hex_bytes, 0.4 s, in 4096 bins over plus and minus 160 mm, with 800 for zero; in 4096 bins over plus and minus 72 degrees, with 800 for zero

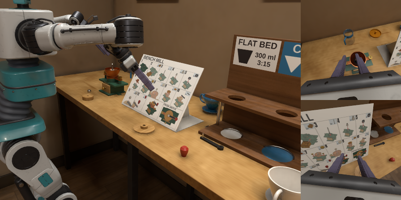R 6 319 1060, 63 77 11, 16 0 -99, 56. L -262 248 1496, 54 76 36, 56 0 -83, 38. Base. Camera 492, 1 34 94, 100 -3 0

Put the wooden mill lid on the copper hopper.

453AD795A68777FA079068135CB79A896870756B49800800800
